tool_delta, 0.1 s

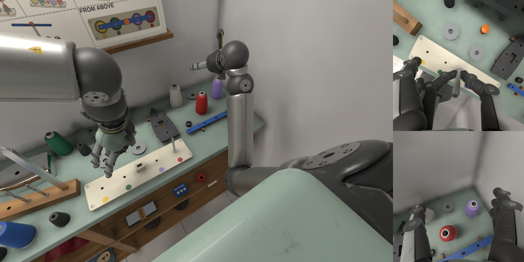R 60 381 637, -18 59 79, 97 -1 22, 126, tips 0 -75 145, 23 74 147, 0 74 147, -23 74 147. L -220 442 287, -22 96 17, 51 -4 86, 2, tips 0 11 144, 23 -77 145, 0 -9 146, -23 -79 144. Base. Camera 589, 0 78 62, 100 0 0

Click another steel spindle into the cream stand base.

R500501500500500500500t500500500i500500500m500500500r500500500 L466535525505499491498t500489495i500500500m500518491r500501501 B500500500
